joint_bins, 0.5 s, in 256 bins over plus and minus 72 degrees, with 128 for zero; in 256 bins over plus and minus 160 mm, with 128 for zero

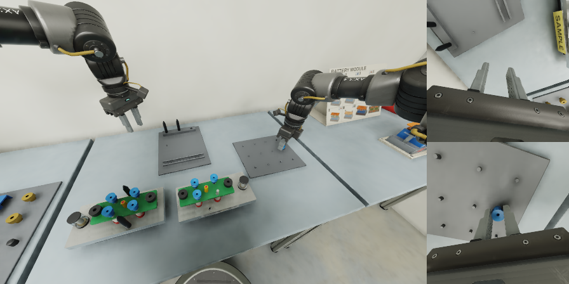R joints 111 28 -127 80 -66 23 -82, 608 -306 891, 0 0 -100, 69 -72 0, 22. L joints 132 29 -129 93 -73 35 -146, 550 299 1040, 0 0 -100, -92 39 0, 34. Torso joints 650. Base. Head 1 43. Camera 133 2 1352, 73 1 -68, 2 -100 0

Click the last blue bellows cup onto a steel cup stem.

135 128 131 134 122 131 132 1 128 128 128 128 128 128 128 79 128 128 128 128 128 128
